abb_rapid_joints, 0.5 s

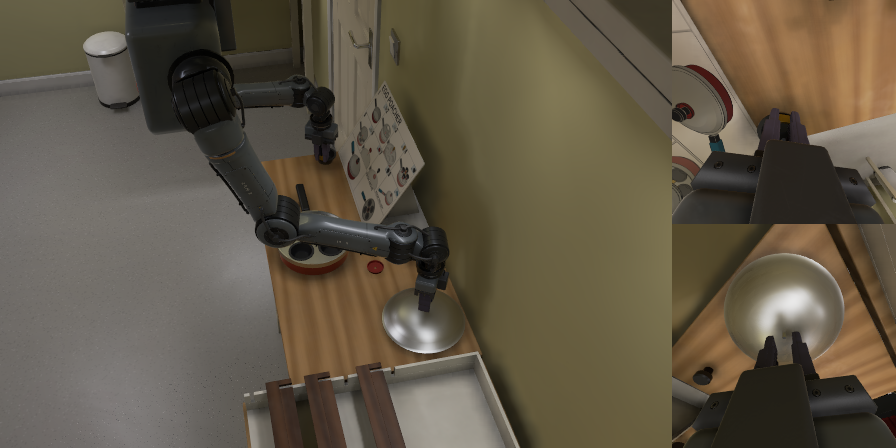R joints 15 4 13 67 -2 -83 19, 504 -352 78, 0 0 -100, -51 -86 -1, 24. L joints -6 6 13 88 -51 -80 -83, 367 308 59, 0 0 -100, -86 51 0, 15. Torso joints 778. Base. Camera 65 -1381 1428, 14 70 -70, 98 -21 -1
T_ROB_R: MoveAbsJ [15.1,3.5,12.9,67.4,-2.3,-82.7,19.3], vmax, fine, tool0;
T_ROB_R: g_MoveTo 23.9;
T_ROB_L: MoveAbsJ [-5.7,6.3,12.7,87.8,-50.7,-80.2,-82.5], vmax, fine, tool0;
T_ROB_L: g_MoveTo 15.4;
Set_torso [777.8];
Set_base [0.0,0.0,0.0];

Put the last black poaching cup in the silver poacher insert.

T_ROB_L: MoveAbsJ [-10.0,2.4,0.0,97.9,-49.3,-86.9,-75.5], vmax, fine, tool0;
T_ROB_L: g_MoveTo 11.5;
Set_base [-0.1,-0.2,0.0];
